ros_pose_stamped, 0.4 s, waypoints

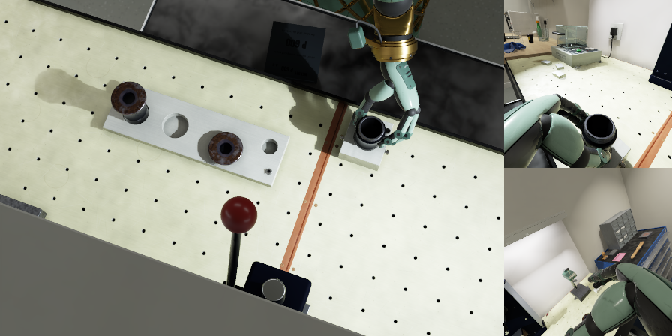R 337 112 440, 23 90 -36, 96 -28 -9, 81, tips 13 -10 103, 18 89 104, 3 90 105. L 278 499 52, 67 25 -70, 43 -90 9, 33, tips 14 -13 105, 17 -59 106, 4 -59 105. Camera 573 786 1182, -9 -27 -96, -91 42 -3
right_pose: {position: {x: 0.3372, y: 0.1121, z: 0.4400}, orientation: {x: -0.675, y: -0.472, z: -0.430, w: 0.370}}
right_gripper: {position: 0.0806}
right_thumb: {thumb_x: 0.0126, thumb_y: -0.0103, thumb_z: 0.1033}
right_index: {index_x: 0.0178, index_y: 0.0890, index_z: 0.1043}
right_middle: {middle_x: 0.0034, middle_y: 0.0896, middle_z: 0.1053}
left_pose: {position: {x: 0.2777, y: 0.4992, z: 0.0522}, orientation: {x: -0.895, y: -0.220, z: -0.385, w: 0.043}}
left_gripper: {position: 0.0327}
left_thumb: {thumb_x: 0.0135, thumb_y: -0.0135, thumb_z: 0.1047}
left_index: {index_x: 0.0174, index_y: -0.0591, index_z: 0.1056}
left_middle: {middle_x: 0.0041, middle_y: -0.0585, middle_z: 0.1049}

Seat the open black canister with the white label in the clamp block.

right_pose: {position: {x: 0.3376, y: 0.1122, z: 0.4398}, orientation: {x: -0.675, y: -0.472, z: -0.430, w: 0.370}}
left_pose: {position: {x: 0.2781, y: 0.4994, z: 0.0508}, orientation: {x: -0.895, y: -0.221, z: -0.385, w: 0.042}}
left_gripper: {position: 0.0381}
left_thumb: {thumb_x: 0.0135, thumb_y: -0.0100, thumb_z: 0.1046}
left_index: {index_x: 0.0178, index_y: -0.0621, index_z: 0.1054}
left_middle: {middle_x: 0.0041, middle_y: -0.0615, middle_z: 0.1048}
